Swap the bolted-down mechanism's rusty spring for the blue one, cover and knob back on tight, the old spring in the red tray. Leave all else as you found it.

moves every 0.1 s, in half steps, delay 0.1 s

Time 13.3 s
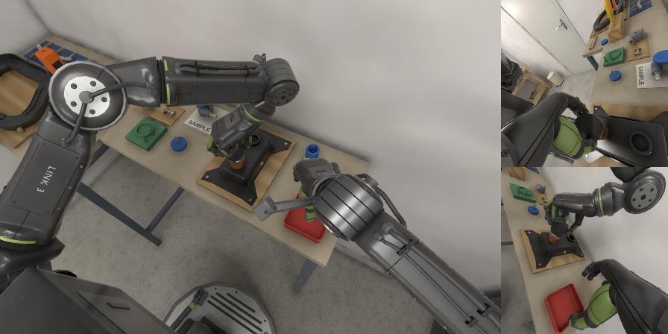C558 R516628307500600500493500600076t515501625i524593626m506592625r490540566l479539559e565587223 L476632344500600500599500515043t516483624i523424625m506425625r490457556l478458551e435565321

L500498503t502485498i499509499m500508498
L500496503t500498500i500502500m500502500
Lt500502500i500498500m500498500
L500494503500502500500t500504500i500496500m500496500
L500494503500512500500t501507500i500493500m500492500r500501501l500501501e495504507
L498496501500534500500t500508500i500491500m501491500r500502504l500500503e486502512
L497496500500560500500t500505500i500495500m501492500r500501504l500501503
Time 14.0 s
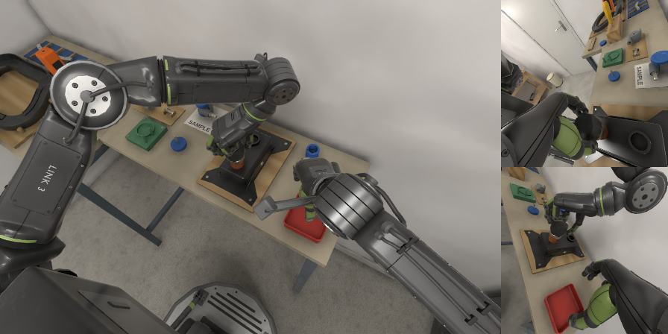C558 R516628307500600500493500600076t515501625i524593626m506592625r490540566l479539559e565587223 L477632344500600500599500511052t515487624i523419626m506420626r490457556l478458551e435565322

L496496498500588500500t499502500i500499500m501497500r500501507l501502506
L496496498499608498500r500501505
L497498497499616498500t500499500m500502500r500501505l500500503
L497498500500616500500t500499500r500500502l500500502e427484523
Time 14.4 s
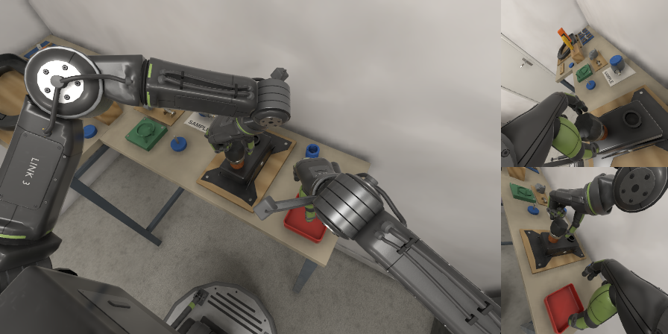C558 R516628307500600500493500600076t515501625i524593626m506592625r490540566l479539559e565587223 L477632345500600500588500452063t515492624i523415626m507414626r490459563l479461557e428560323

L497498500500616500500r500500502
L497498500500616500500
L497498497500614500500l501500501
L497498497499614498500e393518529
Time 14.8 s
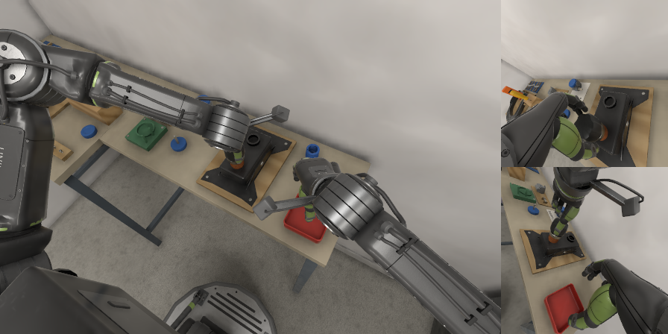C558 R516628307500600500493500600076t515501625i524593626m506592625r490540566l479539559e565587223 L477632345500600500520500402061t515492624i523415626m507415626r490460566l478461559e410558328

L496498498499616498500
L496498498499610498500e399540521
L497500500500598500500
L497500500500586500500
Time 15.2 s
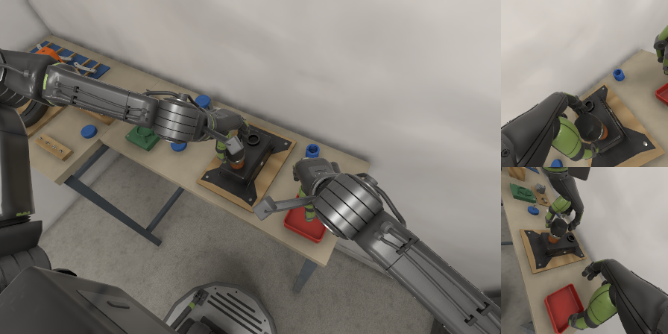C558 R516628307500600500493500600076t515501625i524593626m506592625r490540566l479539559e565587223 L476631344500600500439500420061t515491624i523415626m507415626r490460566l479461559e388564334

L498498501499582498500
L500498500499580498500
L500498500500576497500e484574524
L500498500502580499500e502596530
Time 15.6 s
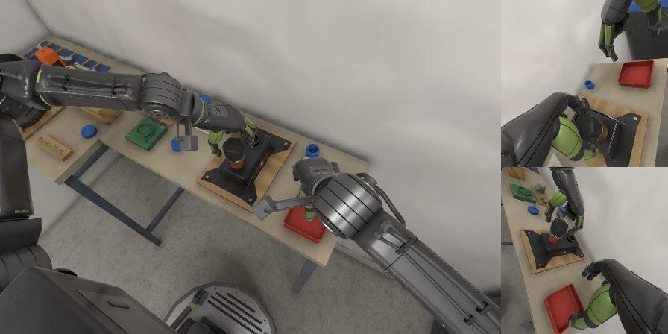C558 R516628308500600500493500600076t515501625i524593626m506592625r490540566l479539559e565587223 L477631344500600500402500478061t515491624i523415626m507415626r490460566l479461559e377578339

L497500500500588500500e522604529
L499500498500594500500e546590523
L499500498500602500500
L500498497502610499500
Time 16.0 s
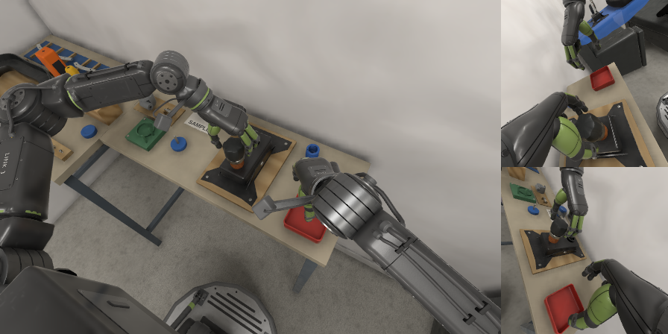C558 R516628308500600500493500600076t515501625i524593626m506592625r490540566l479539559e565587223 L476632345500600500406500533061t515491624i523415626m507415626r490460566l479461559e382594343

L500498497502602499500
L500498497500582500500e582496498
L499498498500558500500
L499496498502538499500
